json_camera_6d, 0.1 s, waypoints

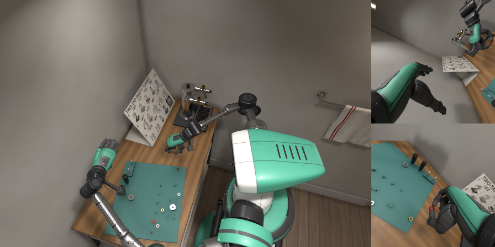R -60 159 1360, 0 66 75, -100 -4 3, 4, tips 18 33 107, 19 58 108, 6 45 64, -10 42 57, -22 41 52. L -325 140 1082, -26 2 97, -40 91 -13, 96, tips 15 12 123, 21 -106 124, 4 -106 125, -13 -107 122, -28 -104 102. Base. Camera 2084, 2 -65 -76
{"right": {"position": [-0.060, 0.159, 1.360], "rotation": [-0.045, 0.754, -0.656, -0.999, -0.036, 0.028], "gripper": 0.004, "thumb": [0.018, 0.033, 0.107], "index": [0.019, 0.058, 0.108], "middle": [0.006, 0.045, 0.064], "ring": [-0.010, 0.042, 0.057], "little": [-0.022, 0.041, 0.052]}, "left": {"position": [-0.325, 0.140, 1.082], "rotation": [0.879, 0.419, 0.225, -0.399, 0.907, -0.130], "gripper": 0.096, "thumb": [0.015, 0.012, 0.123], "index": [0.021, -0.106, 0.124], "middle": [0.004, -0.106, 0.125], "ring": [-0.013, -0.107, 0.122], "little": [-0.028, -0.104, 0.102]}, "base": [0.000, 0.000, 0.000]}

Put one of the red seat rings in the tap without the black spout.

{"right": {"position": [-0.030, 0.065, 1.388], "rotation": [-0.046, 0.754, -0.655, -0.999, -0.034, 0.031], "gripper": 0.000, "thumb": [0.017, 0.037, 0.105], "index": [0.019, 0.053, 0.106], "middle": [0.006, 0.044, 0.063], "ring": [-0.009, 0.041, 0.057], "little": [-0.021, 0.041, 0.053]}, "left": {"position": [-0.324, 0.140, 1.082], "rotation": [0.880, 0.417, 0.226, -0.398, 0.908, -0.129], "gripper": 0.096, "thumb": [0.015, 0.012, 0.123], "index": [0.021, -0.106, 0.124], "middle": [0.004, -0.106, 0.125], "ring": [-0.013, -0.107, 0.122], "little": [-0.028, -0.104, 0.102]}, "base": [0.000, 0.000, 0.000]}
